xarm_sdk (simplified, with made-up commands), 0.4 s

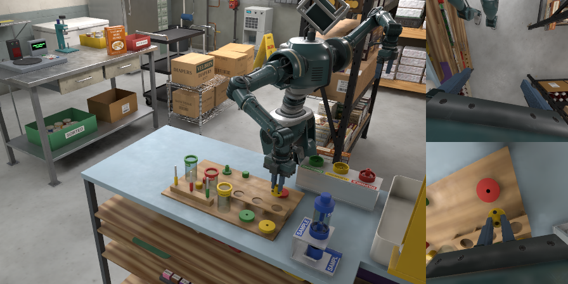R 359 -593 85, 0 0 -100, 99 13 0, 17. L 304 246 351, 0 0 -100, -1 100 0, 110. Base. Camera 1022 -1518 861, -66 59 -47, 66 75 1
right.set_servo_cartesian([359.3, -593.0, 85.3, 179.9, 0.1, 97.4])
right.set_gripper_position(132)
left.set_servo_cartesian([303.6, 246.3, 351.0, -180.0, 0.2, -179.4])
left.set_gripper_position(850)
base.move(0.0, 0.0, 0.0)

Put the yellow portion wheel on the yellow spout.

right.set_servo_cartesian([386.0, -526.9, 141.7, 180.3, 0.5, 98.2])
right.set_gripper_position(112)
left.set_servo_cartesian([303.6, 246.4, 351.0, -180.0, 0.2, -179.4])
base.move(-0.2, 0.0, 0.0)
